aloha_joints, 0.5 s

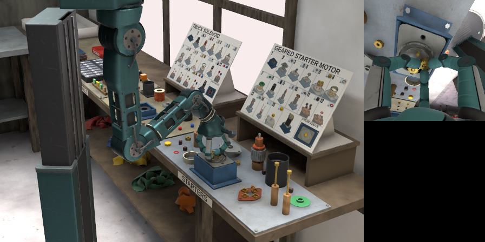R joints -42 -5 122 -13 -78 -160, 338 206 81, 1 5 -100, -94 -35 -3, 17, tips 0 -17 136, 15 8 135, -14 8 136. Torso joints 788. Base. Camera 340 -1473 951, -6 91 -40, 100 6 0
[-0.733, -0.085, 2.132, -0.222, -1.353, -2.784, 0.11, 0.000, -0.017, 0.136, 0.015, 0.008, 0.135, -0.014, 0.008, 0.136, 0.788, 0.000, 0.000, 0.000]

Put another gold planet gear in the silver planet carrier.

[-0.803, -0.030, 2.164, -0.258, -1.450, -2.752, 0.16, 0.000, -0.020, 0.136, 0.017, 0.010, 0.136, -0.017, 0.010, 0.136, 0.788, 0.000, 0.000, 0.000]
